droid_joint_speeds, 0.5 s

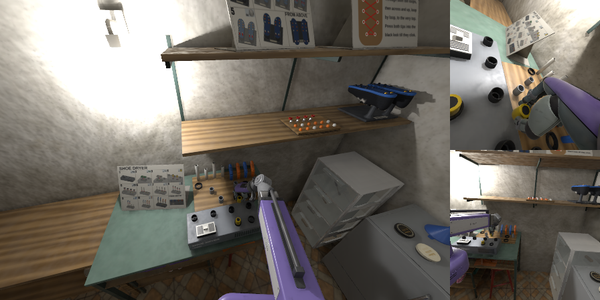R joints 0 80 28 36 -64 -72, 595 104 141, 1 1 -100, 49 87 1, 20, tips 15 28 122, 23 62 123, 7 64 123, -8 29 64, -18 31 57. Torso joints 708. Base. Camera 43 174 922, 80 2 -60, 3 -100 0

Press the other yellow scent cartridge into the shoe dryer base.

[0.13, 0.02, -0.014, 0.04, -0.52, -0.67, 0.94, 0.000, 0.000, 0.000, 0.000, 0.000, 0.000, 0.000, 0.000, 0.000, 0.000, 0.000, 0.000, 0.000, 0.000, 0.000, 0.000, 0.000, 0.000, 0.000]
